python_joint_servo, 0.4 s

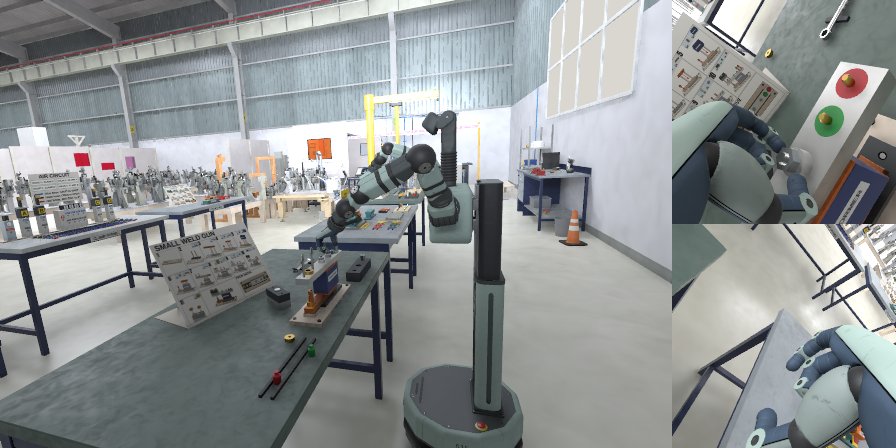R joints 158 53 44 87 75 -13 -52, 509 -407 315, 0 0 -100, 98 -20 0, 26, tips 13 13 91, 13 66 91, 5 37 62, -8 34 55. L joints 171 44 -12 112 12 -17 -56, 475 378 165, 0 -1 -100, -96 28 0, 14, tips 14 -21 90, 14 -58 91, 5 -36 62, -8 -34 55. Torso joints 720. Base. Camera 54 1549 518, 31 -93 -19, -95 -30 -6
right.servo_j([2.763, 0.931, 0.769, 1.523, 1.304, -0.227, -0.912])
right.gripper.move(0.026)
right.move_thumb(0.013, 0.013, 0.091)
right.move_index(0.013, 0.066, 0.091)
right.move_middle(0.005, 0.037, 0.062)
right.move_ring(-0.008, 0.034, 0.055)
left.servo_j([2.979, 0.761, -0.212, 1.950, 0.205, -0.302, -0.983])
left.gripper.move(0.014)
left.move_thumb(0.014, -0.021, 0.090)
left.move_index(0.014, -0.058, 0.091)
left.move_middle(0.005, -0.036, 0.062)
left.move_ring(-0.008, -0.034, 0.055)
torso.move(0.720)
base.move(0.000, 0.000, 0.000)

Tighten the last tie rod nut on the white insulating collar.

right.servo_j([2.762, 0.931, 0.769, 1.523, 1.302, -0.227, -0.912])
right.move_thumb(0.013, 0.012, 0.091)
right.move_ring(-0.008, 0.034, 0.056)
left.servo_j([2.850, 0.455, -0.041, 2.095, 0.561, 0.010, 0.048])
left.move_thumb(0.014, -0.020, 0.090)
